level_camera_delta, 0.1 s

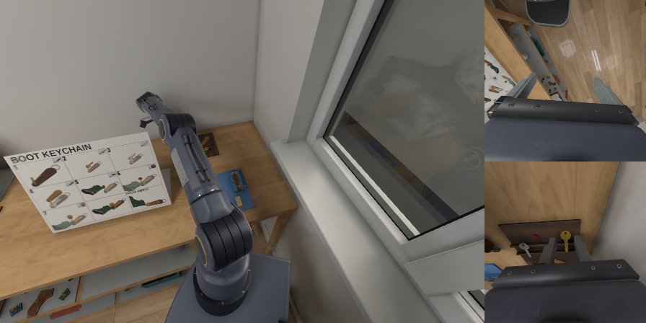R -322 652 689, 28 96 9, -33 1 94, 34. L -455 247 -193, 0 100 0, -22 0 -98, 110. Base. Head -77 51. Camera 699, 0 77 63, 100 0 0

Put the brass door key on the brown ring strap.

R506510502501504498500 L500500500500500500500 B500500500 E500500
